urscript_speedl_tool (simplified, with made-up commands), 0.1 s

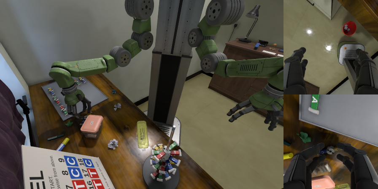R -310 541 495, 16 98 -8, 42 0 91, 30, tips 18 -23 146, 18 23 147, -18 24 147, -18 -23 147. L 479 422 365, 0 100 0, -96 0 27, 126, tips 18 74 147, 18 -74 147, -18 -74 147, -18 74 147. Base. Camera 579, 2 63 78, 100 -3 0

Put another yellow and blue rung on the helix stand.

right: speedl(in_tool([-0.007, 0.017, -0.010, 0.18, 0.15, 1.31]), a=5)
right: rq_move(194)
right: set_thumb([0.000, 0.000, 0.000])
right: set_index([0.000, 0.000, 0.000])
right: set_middle([0.000, 0.000, 0.000])
right: set_ring([0.000, 0.000, 0.000])
left: speedl(in_tool([0.000, 0.000, 0.000, 0.00, 0.00, 0.00]), a=5)
left: rq_move(0)
left: set_thumb([0.000, 0.000, 0.000])
left: set_index([0.000, 0.000, 0.000])
left: set_middle([0.000, 0.000, 0.000])
left: set_ring([0.000, 0.000, 0.000])
set_base([0.000, 0.000, 0.00])
